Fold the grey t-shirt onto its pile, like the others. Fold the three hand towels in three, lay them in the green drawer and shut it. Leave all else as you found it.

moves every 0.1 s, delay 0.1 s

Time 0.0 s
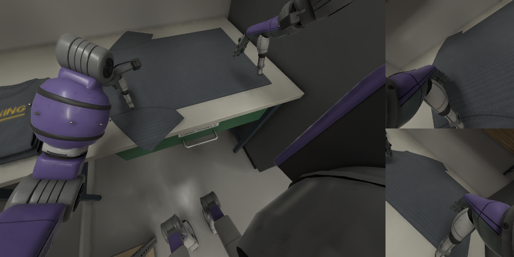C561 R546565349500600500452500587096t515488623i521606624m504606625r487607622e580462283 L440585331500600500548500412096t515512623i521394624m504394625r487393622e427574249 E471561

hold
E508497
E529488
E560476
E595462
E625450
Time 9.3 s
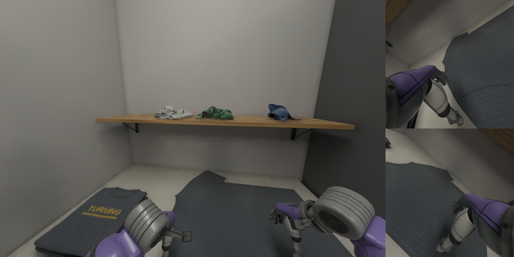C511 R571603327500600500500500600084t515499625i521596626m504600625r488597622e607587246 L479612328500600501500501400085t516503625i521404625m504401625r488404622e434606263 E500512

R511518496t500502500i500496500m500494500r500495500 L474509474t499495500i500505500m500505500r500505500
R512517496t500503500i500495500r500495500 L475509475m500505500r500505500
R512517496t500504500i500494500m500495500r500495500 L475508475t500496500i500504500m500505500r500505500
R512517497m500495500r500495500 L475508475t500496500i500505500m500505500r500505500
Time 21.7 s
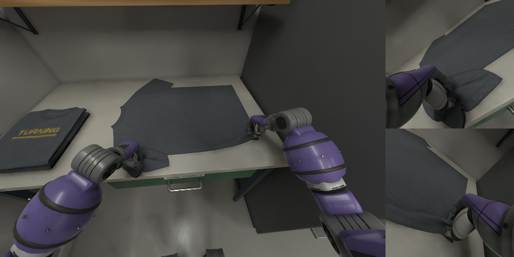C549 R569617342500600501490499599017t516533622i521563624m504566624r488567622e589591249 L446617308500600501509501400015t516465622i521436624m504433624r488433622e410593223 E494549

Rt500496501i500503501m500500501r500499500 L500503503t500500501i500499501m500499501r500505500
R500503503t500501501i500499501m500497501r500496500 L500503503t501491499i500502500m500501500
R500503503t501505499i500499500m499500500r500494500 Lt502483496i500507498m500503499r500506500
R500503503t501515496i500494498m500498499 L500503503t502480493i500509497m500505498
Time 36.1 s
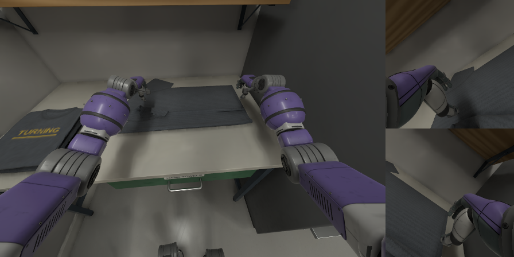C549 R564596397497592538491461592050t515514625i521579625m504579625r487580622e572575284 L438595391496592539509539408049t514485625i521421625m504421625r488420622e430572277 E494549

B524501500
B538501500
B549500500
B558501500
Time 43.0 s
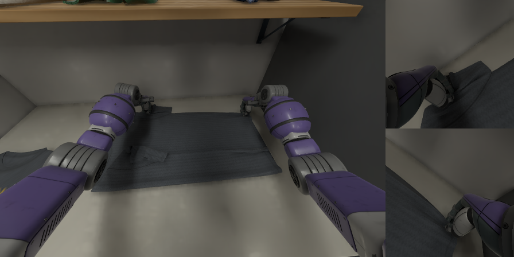C549 R569617376500600501490499600000t516542622i521557624m504557624r488554622e577579279 L440617379500600500510500400000t516454621i521441624m504442624r488443622e434570280 E494549

Rt502521490 L499502499t503480490
Ri498484494
Rt503521490m500494498r500499500 Lm500505498r500501500
Li499517494
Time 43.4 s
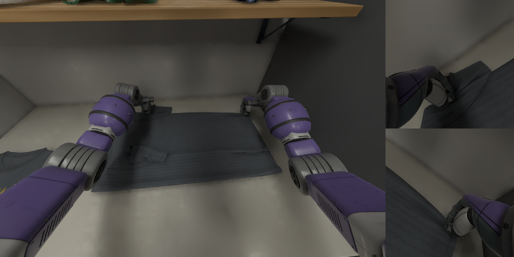C549 R569617376500600501490499600000t515543622i520557625m504555623r488553622e577579279 L440617379500600500510500400000t516454621i521441625m504443623r488445622e434570280 E494549

Rt503522489i500483493r500498500
Rt503523489m501494497
Lt503479489m501505498r500501500
Li500517493
hold
Rm500493497 Lm500505498
hold
R500500500 L500500499
R499497500 L500496499
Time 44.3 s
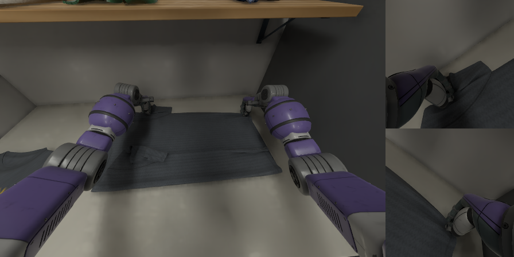C549 R569617376500600501490499600000t516543622i520557625m504555624r488552622e577579279 L440617379500600501510500400000t515455621i520441625m504444624r488446622e434570280 E494549

R499495500i499482493 L500492497
R500493499 L500488496
R500492498i500482493 L501486494
R500492498t504524488r500499500 L501485493
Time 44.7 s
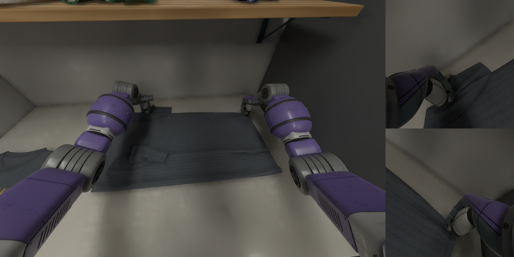C549 R569615376500600500490500600000t515543622i518557625m504554624r488552622e578579278 L440614377500600500510500400000t515455621i520441625m504444624r488446622e432571279 E494549

R500492497 L501484491
R501492496m500493497 L501482489
R501491493i498482492 L502480485
R501491491 L502479481
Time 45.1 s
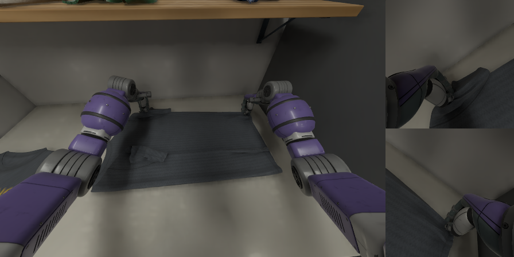C549 R569612374500600501490499600000t517543622i522556625m504554624r488551622e579579278 L440607374500600500510500400000t515455621i520441625m504444624r488446622e430573277 E494549

R501492490t502524488r500499500 L502479478
R501493490 L502482476
R501494490 L502486476500500500500e486507487
R501494488502500500500 L503489475502500500500
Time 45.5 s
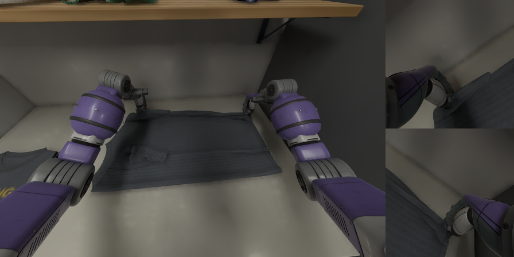C549 R570609371500600501490499600000t517544622i524556625m504552624r488550622e581580275 L441599365500600501510501400000t515455621i520441625m504444624r488446622e425576272 E494549

R501496487504500500500 L503492474503500500500
R502496487505500500500 L503493472504500500500
R501497487504500501500 L502495473504500500500
R501498487504500501500 L502497473504500501500
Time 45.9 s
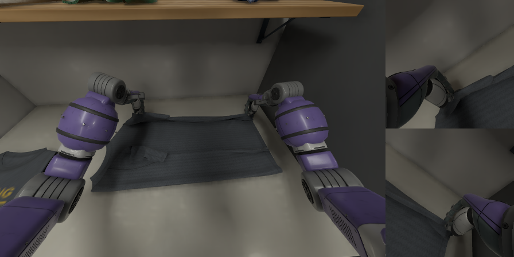C549 R570606366500600505490495599000t517544622i524556625m504552624r488550622e584583269 L442595354500600505510505401000t515455621i520441625m504444624r488446622e420581265 E494549

R501499488504500501500 L503500474504500501500
R502500489503500500500 L503502475503500500500
R501502489503500500500 L502506476502500500500
R501504489 L502509477501500500500
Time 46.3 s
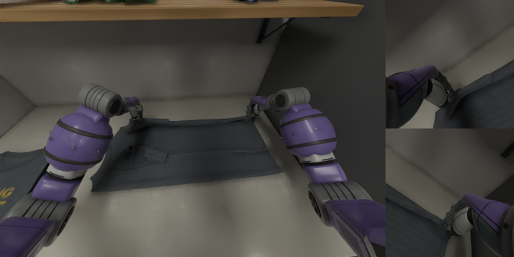C549 R571606361499599511490489599000t517544622i524556625m504552624r488550622e587586263 L443594344499599511510512401000t515455621i520441625m504444624r488446622e416586255 E494549

R501505490502500500500 L502511478501500500500
R501506491502500500500 L502512479502500500500
R501506491 L502513480
R501506492 L502513482
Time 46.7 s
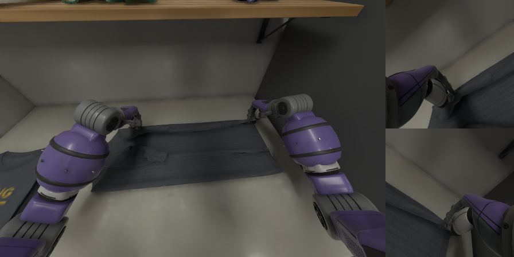C549 R571608357499599514490486599000t517544622i524556625m504552624r488550622e588588257 L444598335499599514510514402000t515455621i520441625m504444624r488446622e414589246 E494549

R501506493 L501513484
R501506494 L501515485
R500507493 L502516486
R500507494 L502517487
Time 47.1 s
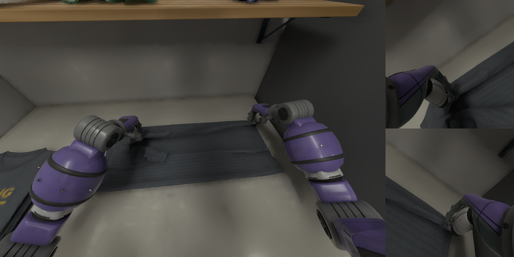C549 R571610354499599514490486598000t517544622i524556625m503552624r488550622e589589254 L445604328499599515510515402000t515455621i520441625m504444624r488446622e413592238 E494549

R500506496 L501514491
R501503498
hold
L500500500
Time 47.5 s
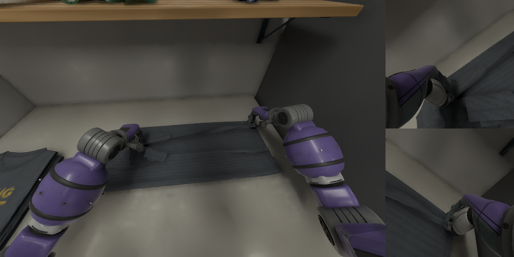C549 R571612352499599514490485598000t517544622i524556625m503552624r488550622e589590252 L445609324499599514510515402000t515455621i520441625m504444624r488446622e413593233 E494549

hold
hold
R500500500501500500500
L500501500
hold
